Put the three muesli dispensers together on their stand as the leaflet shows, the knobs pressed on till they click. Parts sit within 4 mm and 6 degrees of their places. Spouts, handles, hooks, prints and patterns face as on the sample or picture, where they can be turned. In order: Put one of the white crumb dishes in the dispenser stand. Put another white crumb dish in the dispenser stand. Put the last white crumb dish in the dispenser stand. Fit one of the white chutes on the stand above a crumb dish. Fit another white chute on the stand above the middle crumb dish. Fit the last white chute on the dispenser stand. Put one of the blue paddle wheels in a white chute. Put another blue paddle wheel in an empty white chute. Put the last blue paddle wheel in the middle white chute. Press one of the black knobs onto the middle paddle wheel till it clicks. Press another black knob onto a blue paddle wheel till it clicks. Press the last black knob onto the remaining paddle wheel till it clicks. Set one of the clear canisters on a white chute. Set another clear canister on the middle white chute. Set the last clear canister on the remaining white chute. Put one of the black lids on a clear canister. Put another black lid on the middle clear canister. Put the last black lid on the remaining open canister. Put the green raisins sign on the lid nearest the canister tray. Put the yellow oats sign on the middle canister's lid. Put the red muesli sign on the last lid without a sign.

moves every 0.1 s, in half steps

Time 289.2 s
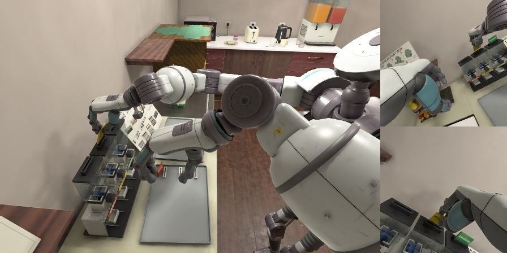C536 R421621403461592507408461505000t522547652i534565654m509566653e523614495 L489596330483599500599517498050t521477653i534407654m509407654e600587251

hold
hold
hold
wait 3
R498508501
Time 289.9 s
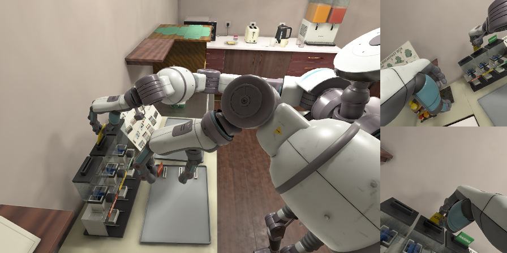C536 R421622403461592507408461505000t522547652i534565654m509566653e523615495 L489596330483599500599517498050t521477653i534407654m509407654e600587251

R497514499499500498500
R501516497
R504508494
R504504494501500497500
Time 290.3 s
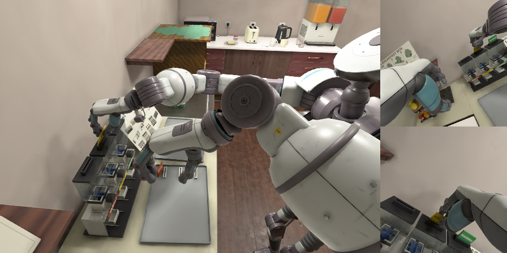C536 R421624403461592506408461505000t522547652i534565654m509566653e523616495 L489596330483599500599517498050t521477653i534407654m509407654e600587251

R502504495500500496500
R496500497498500487500
R491500500496500479500
R485498501495500473500
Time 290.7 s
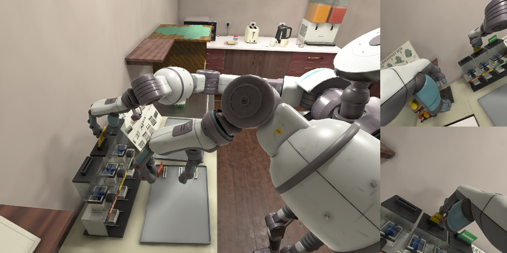C536 R421624402469595506405469505000t522547652i534565654m509566653e522614493 L489596330483599500599517498050t521477653i534407654m509407654e600587251

R483500502495500471500
R483500502495502471500
R484502504495502473500
R486504503496500475500
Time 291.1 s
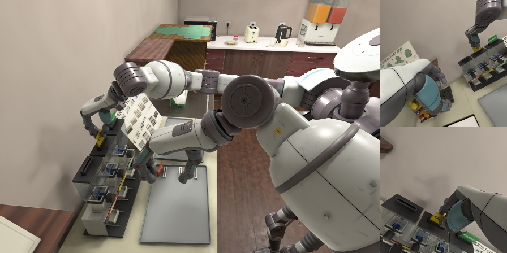C536 R418625403490599503401489507000t522547652i534565654m509566653e520611485 L489596330483599500599517498050t521477653i534407654m509407654e600587251

R488508504496500479500
R491514504
R494518505
R497514504500500500500
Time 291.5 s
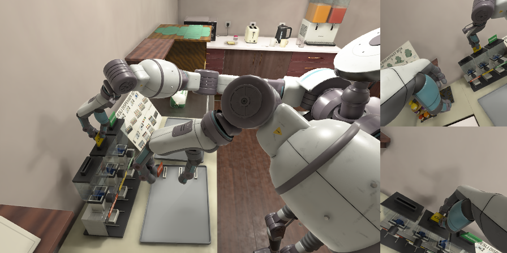C536 R417627403499600501400499507000t522547652i534565654m509566653e519610482 L489596330483599500599517498050t521477653i534407654m509407654e600587251

Ri496485494m498485492
hold
hold
Rt503525490i497488495m501488493
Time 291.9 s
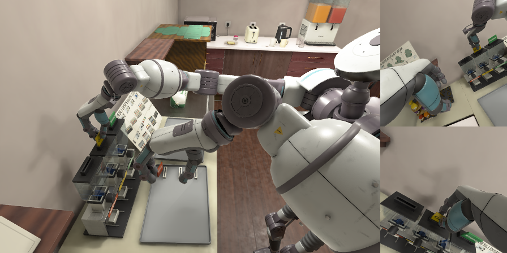C536 R417628403499600501400499507000t521547652i534565654m506566653e519610482 L489596330483599500599517498050t521477653i534407654m509407654e600587251

Rt501509497i499496498m502496498
Rt500499500i500501500m501500500
Rm500501500
Ri500501500m499501500
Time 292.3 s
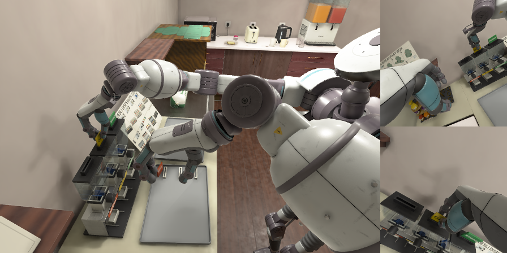C536 R417628404499600501400499507002t522544653i534566655m507567654e519610482 L489596330483599500599517498050t521477653i534407654m509407654e600587251

Rt500500499i500501500m500501500
Rt500498500i500503500m499503500
Rt500494500i500510500m500508500
Rt500489500i499513499m501512500
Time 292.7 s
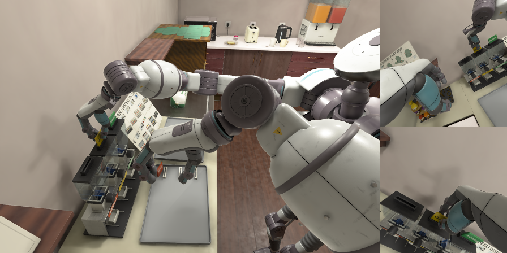C536 R417628403499600501400499507008t521542653i534570655m506571654e519610482 L489596330483599500599517498050t521477653i534407654m509407654e600587251

Ri499512500m502511501
Rt500495500
hold
R500498500m501501500
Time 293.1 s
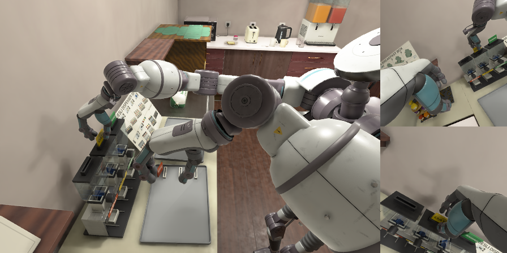C536 R417628403499600501400499507028t521534653i533582654m508581655e519610482 L489596330483599500599517498050t521477653i534407654m509407654e600587251

R500478500
R504456503
R522438513500502500500e503478510
R547438530
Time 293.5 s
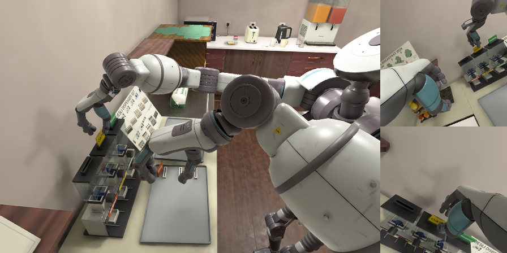C536 R418620404499600501400499507028t521534653i533582654m509582654e519607482 L488596330483599500599517498050t521477653i534407654m509407654e600587251

R570458550500504500500
R585476567500506500500
R592498572499508498500
R591512570499508498500
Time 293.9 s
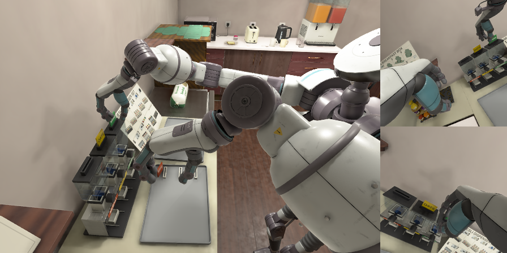C536 R434615416498600501401498511028t521534653i533582654m509582654e524608499 L489596330483599501599517498050t521477653i534407654m509407654e600587251

R585538562501508497500
R574562554501508497500e537546578
R559586542500508496500
R543602532500506496500
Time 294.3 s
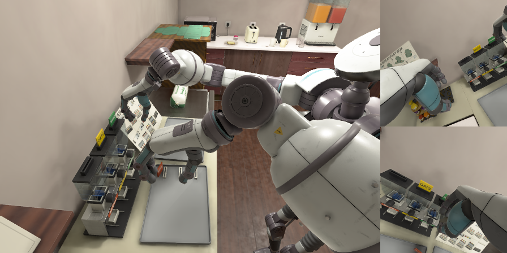C536 R450626428498600501401498517028t521534653i533582654m509582654e532616516 L489596330483599501599517498050t521477653i534407654m509407654e600587251

R530612523501506497500
R522616518499506498500
R521614516499506498500
R521614516499506498500
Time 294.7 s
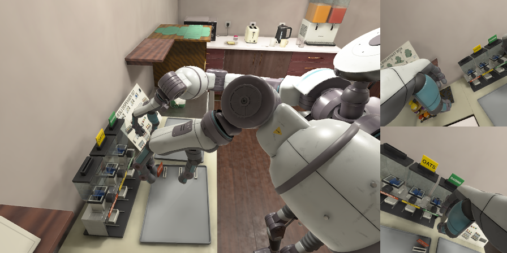C536 R455649432499600500402499521028t521534653i533582654m509582654e537627524 L489596330483599501599517498050t521477653i534407654m509407654e600587251

R521614516499506498500
R521614516499506498500
R521612514500506500500
R521612514500506500500
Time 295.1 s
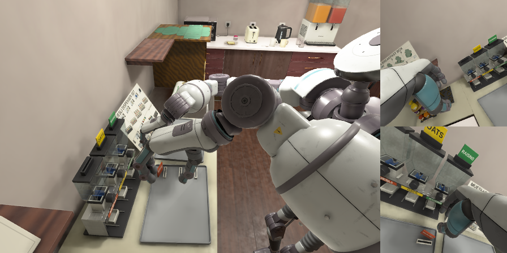C536 R460672435500600500403500525028t521534653i533582654m509582654e543636529 L489596330483599500599517498050t521477653i534407654m509407654e600587251

R519612515500506500500
R518608513
R513588509500504500500
R507560505
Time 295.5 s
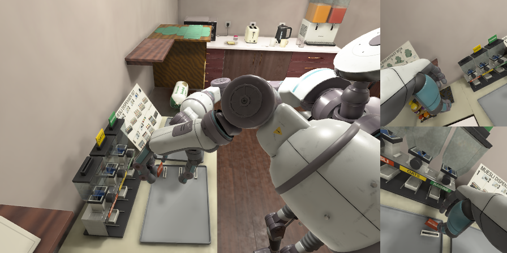C536 R463692438500600500404500528028t521534653i533582654m509582654e547644531 L489596330483599500599517498050t521477653i534407654m509407654e600587251

R504530503
R501510502
hold
R500500500
hold
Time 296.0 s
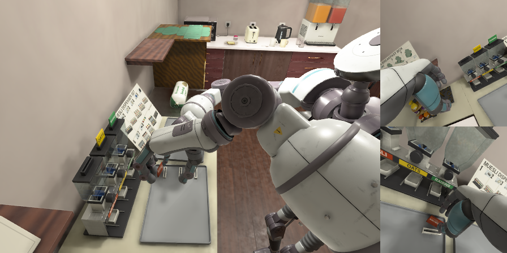C536 R464698438500600500404500529028t521534653i533582654m509582654e548646532 L489596330483599500599517498050t521477653i534407654m509407654e600587251

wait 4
R500498500
hold
hold
hold
R499516498t500502500i500497500m500497500
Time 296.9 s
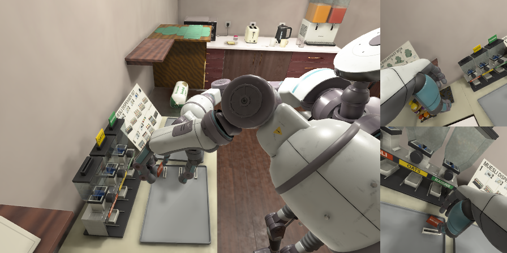C536 R464697438500600500404500529028t521534653i533582654m509582654e548645532 L489596330483599500599517498050t521477653i534407654m509407654e600587251

R498532496t500504500i500496500m500495500
R500542496i500495500m500495500
R499536498t500503501i500495500m500495500
R500524500t500503501i500495500m500495500
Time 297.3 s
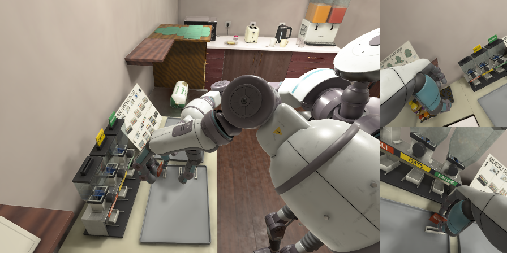C536 R463705437500600500404500529019t522537653i533577655m509577654e548648531 L489596330483599500599517498050t521477653i534407654m509407654e600587251

Rt500503500i500495500m500495500
Rt500505500i500495500m500495500
Rt500506500i500495500m500495500
Ri500495500m500495500
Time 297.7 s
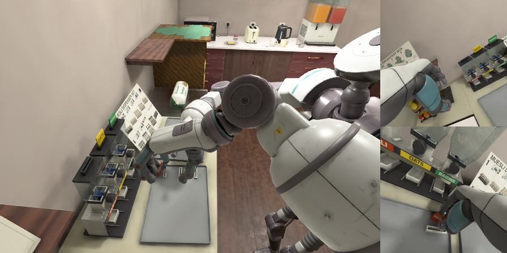C536 R464706438500600500404500529008t522542653i534571655m509570655e548649531 L489596330483599500599517498050t521477653i534407654m509407654e600587251

Rt500505500i500495500m500495500
Rt500505500i500495500m500495500
Rt500507498i499497499m500497499
R500498500t502520492i498492496m499492495
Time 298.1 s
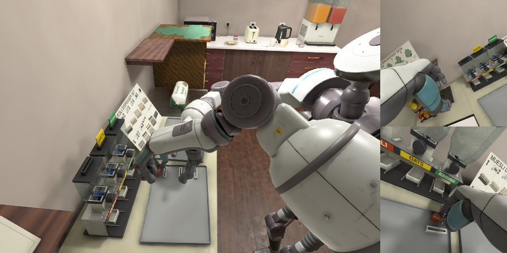C536 R463706438500600500404500529002t522545654i534567655m509567655e548649531 L489596330483599500599517498050t521477653i534407654m509407654e600587251

R500478500t503532486i497486493m498487492
R499454498t504534485i497484493m498485491
R493426490500498500500i496483493m498484491
R486414476501496502500
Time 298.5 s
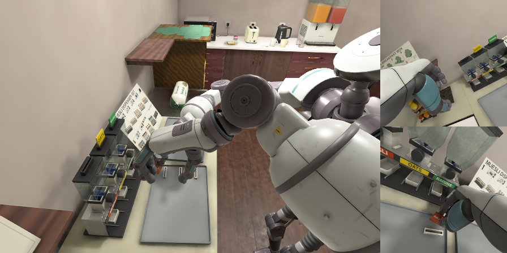C536 R463697437500600500404500528000t522548653i534567654m509566654e547646531 L489596330483599500599517498050t521477653i534407654m509407654e600587251

R477408454503496505500
R470414437504494509500
R470416428505492511500
R471414425504492512500
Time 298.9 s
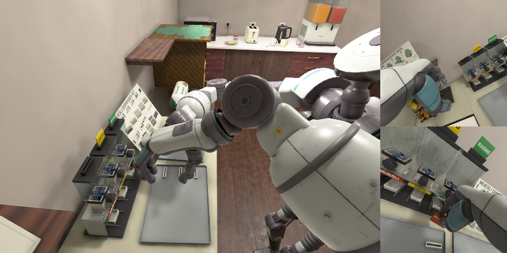C536 R457679426494600502403493524000t521548653i532567655m507566654e539640522 L489596330483599500599517498050t521477653i534407654m509407654e600587251

R476414425503494510500
R477414427504494512500
R477414427504492512500e461470435
R477414424504492512500e464468433
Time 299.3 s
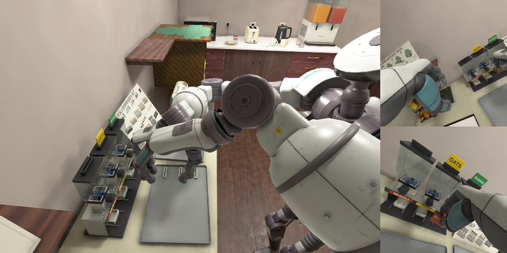C536 R452661410486599504403485519000t521548653i532567655m507566654e530633508 L489596330483599500599517498050t521477653i534407654m509407654e600587251

R477414424504492512500e466464432
R477414424504494512500
R477416427503494510500
R475414428504492512500e474426439
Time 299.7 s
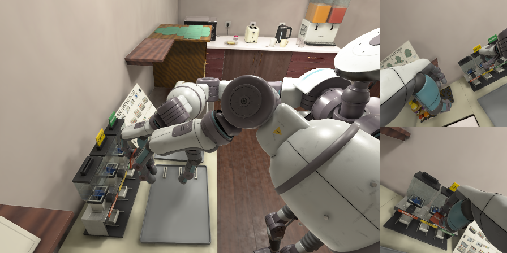C536 R447643395479598506403478514000t521548653i532567655m507566654e523625494 L489596330483599500599517498050t521477653i534407654m509407654e600587251

R469416429504492512500e478420442
R460418433504492512500
R444428438502492513500
R428432446503492514500
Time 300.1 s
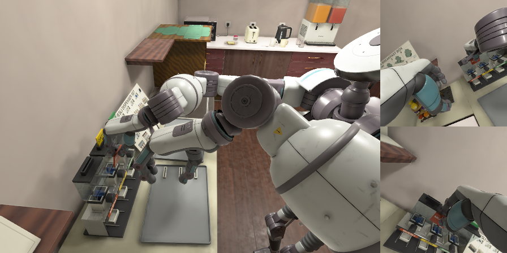C536 R438626381471595507405470508000t521548653i532567655m507566654e519611481 L489596330483599500599517498050t521477653i534407654m509407654e600587251

R414444458502492513500
R410456469502492513500
R430488481500494509500
R460514491499496507500
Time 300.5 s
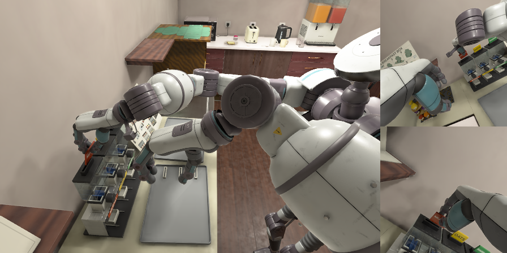C536 R422617373464593508407464503000t521548653i532567655m507566654e518605469 L489596329483599500599517498050t521477653i534407654m509407654e600587251

R484524499
hold
hold
hold
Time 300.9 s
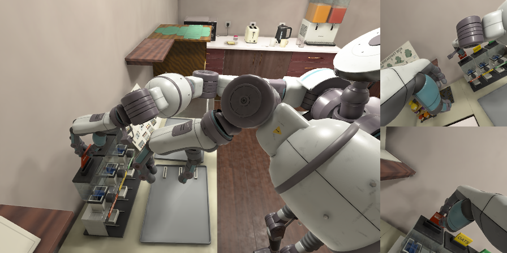C536 R420620373462592507407462502000t521548653i532567655m507566654e518607469 L489596330483599500599517498050t521477653i534407654m509407654e600587251

Rt504532486i497482492
hold
hold
hold
hold
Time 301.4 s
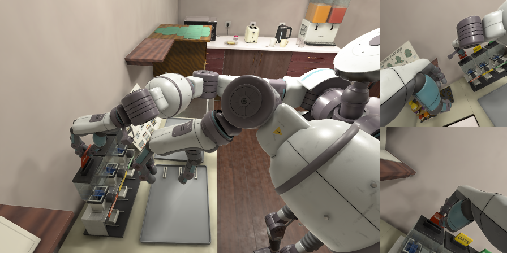C536 R420620373462592507407462502000t521548653i532567655m507566654e518607469 L489596330483599500599517498050t521477653i534407654m509407654e600587251

R500504500501498502500
R500508500499496503500
R498514501500494504500
R498514501500494504500
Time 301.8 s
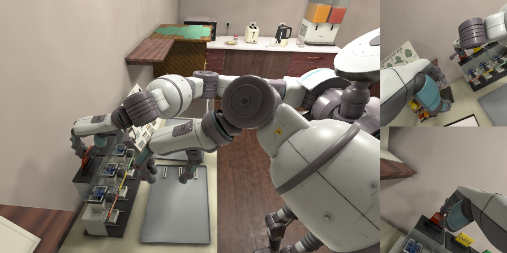C536 R420621373461592506408461500000t521548653i532567655m507566654e518608471 L489596330483599500599517498050t521477653i534407654m509407654e600587251

R502512499499496503500
R503508496498496501500
R504504496e500512500
R504504494501500497500
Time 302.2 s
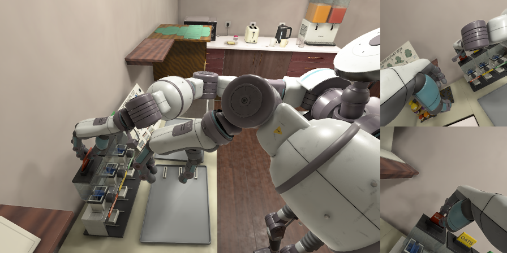C536 R420623372459591504409459497000t521548653i532567655m507566654e518610473 L489596330483599500599517498050t521477653i534407654m509407654e600587251

R497502495499500489500
R490498498497500481500
R484496504494502474500
R484498504495502471500
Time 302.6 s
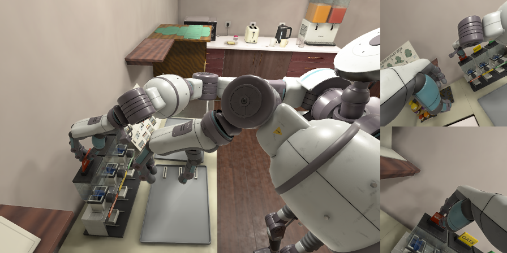C536 R419624372470595503405470499000t521548653i532567655m507566654e518609468 L489596330483599500599517498050t521477653i534407654m509407654e600587251

R484500504495502471500
R483502502495500471500
R483504502495500473500t503532486
R486506503496500479500
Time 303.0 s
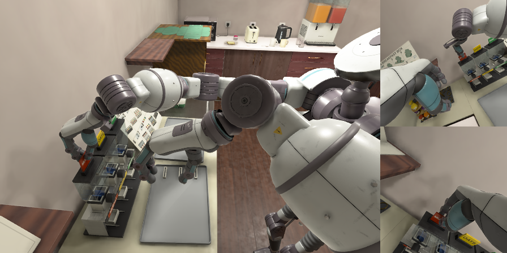C536 R416624372491600499400491500000t521548653i532567655m507566654e517605460 L489596330483599500599517498050t521477653i534407654m509407654e600587251

R491512504499500489500
R496518504
R499514503
R499506503
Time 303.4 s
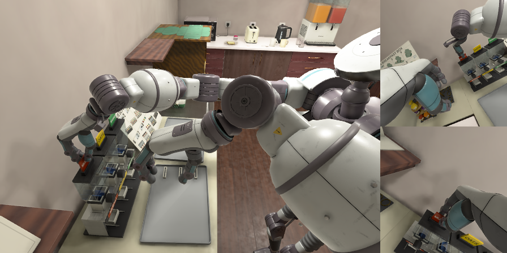C536 R415627373496600499400496500000t520548653i532567655m507566654e517605458 L489596330483599500599517498050t521477653i534407654m509407654e600587251

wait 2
Rt502524490i498486494m500488494
Rt501508497i499495498m500496498
Rt500499500i500501500m500501500
hold
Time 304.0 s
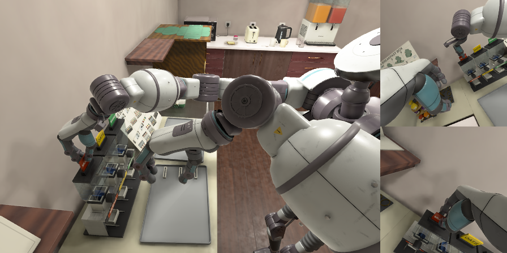C536 R415627373495600499400495500001t520546653i532567655m507567654e517605458 L489596330483599500599517498050t521477653i534407654m509407654e600587251

Ri500501500m500501500
Rt500500499i500501500m500501500
Rt500498500i500503500m500503500
Rt500494500i500508500m500508500
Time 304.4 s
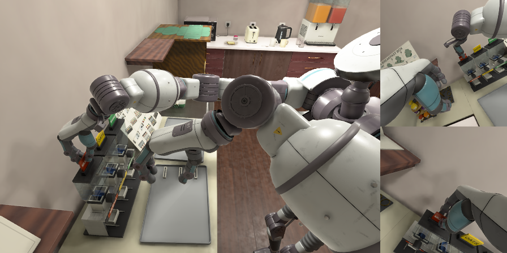C536 R415627373495600499400495500004t520545653i532569655m507569654e517606458 L489596330483599500599517498050t521477653i534407654m509407654e600587251

Rt501490500i500510500m501510500
Rt501493500i501507500m502508500
Rt501497500
hold
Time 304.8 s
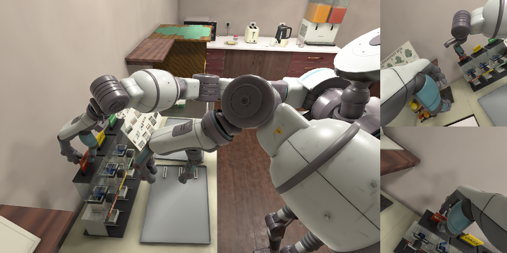C536 R415627373495600499400495500022t521536653i533578655m508578654e517606458 L489596330483599500599517498050t521477653i534407654m509407654e600587251

R500496500
R500480500
R504462498
R521444498
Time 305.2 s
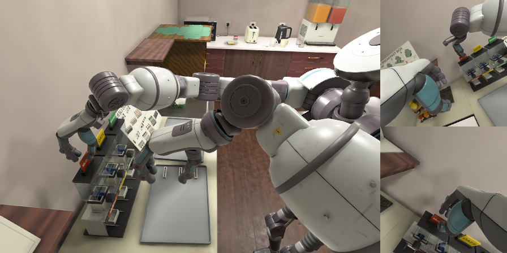C536 R415623373495600499400495500021t521537653i533578655m509579654e517603458 L488596330483599500599517498050t521477653i534407654m509407654e600587251

R545440495
R572446495
R590458493e501496538
R596468494499500498500
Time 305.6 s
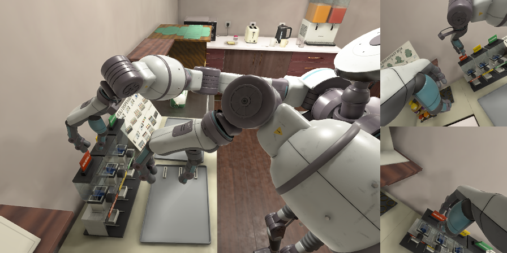C536 R429612372494600499400494500021t521537653i533578655m509579654e518600464 L489596330483599501599517498050t521477653i534407654m509407654e600587251

R592472492
R573476494
R551484495
R526492498
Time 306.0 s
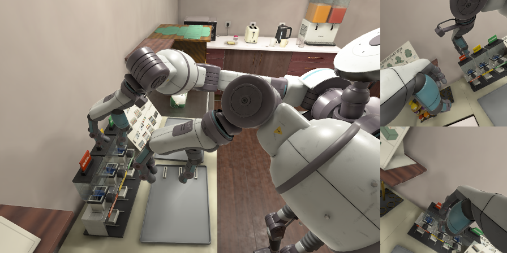C536 R443608371494600498400494500021t521537653i533578655m509579654e518599470 L489596330483599501599517498050t521477653i534407654m509407654e600587251

R508498498
hold
hold
hold
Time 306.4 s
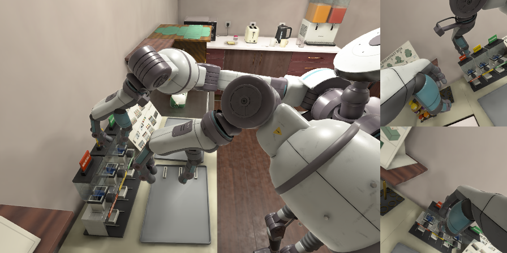C536 R445607371496600499400496500021t521537653i533578655m509579654e518599469 L488596330483599500599517498050t521477653i534407654m509407654e600587251

hold
hold
hold
hold
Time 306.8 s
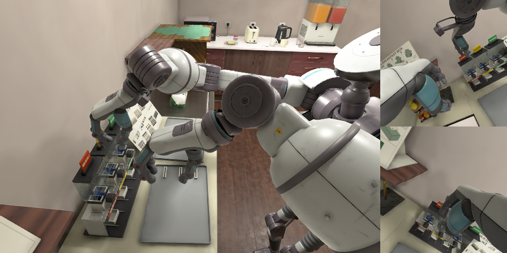C536 R445607371496600499400496500021t521537653i533578655m509579654e518598469 L489596330483599500599517498050t521477653i534407654m509407654e600587251

hold
hold
hold
hold
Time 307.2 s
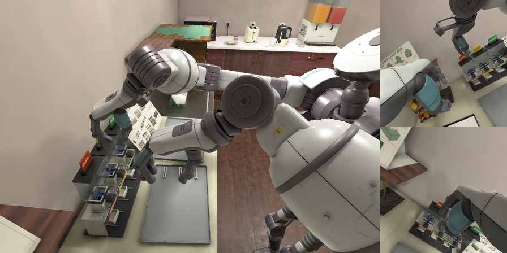C536 R445607371496600499400496500021t521537653i533578655m509579654e518599469 L489596330483599500599517498050t521477653i534407654m509407654e600587251

hold
hold
hold
hold
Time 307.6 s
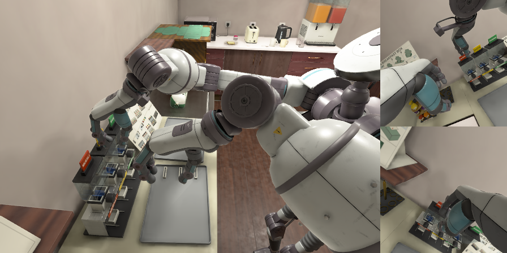C536 R445607371496600499400496500021t521537653i533578655m509579654e518599469 L489596330483599500599517498050t521477653i534407654m509407654e600587251

done
